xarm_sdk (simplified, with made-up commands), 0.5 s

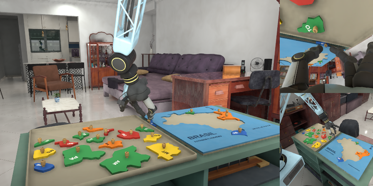R 767 -87 57, 6 -48 -88, 100 2 6, 21, tips 0 -23 176, 30 124 157, 0 21 178, -30 123 158. Base. Camera 102 550 326, 73 -66 -19, -67 -74 -1
arm.set_servo_cartesian([766.8, -86.9, 56.9, 176.1, 28.7, 89.4])
arm.set_gripper_position(115)
arm.move_thumb(0.0, -23.3, 176.0)
arm.move_index(30.3, 124.2, 157.1)
arm.move_middle(0.0, 20.7, 177.8)
arm.move_ring(-30.3, 123.4, 158.2)
base.move(0.0, 0.0, 0.0)

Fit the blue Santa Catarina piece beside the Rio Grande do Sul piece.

arm.set_servo_cartesian([766.8, -98.9, 33.8, 176.6, 28.5, 89.7])
arm.set_gripper_position(118)
arm.move_thumb(0.0, -23.7, 176.0)
arm.move_index(30.3, 124.3, 157.0)
arm.move_middle(0.0, 20.8, 177.7)
arm.move_ring(-30.3, 125.1, 156.6)
base.move(0.1, 0.0, 0.0)
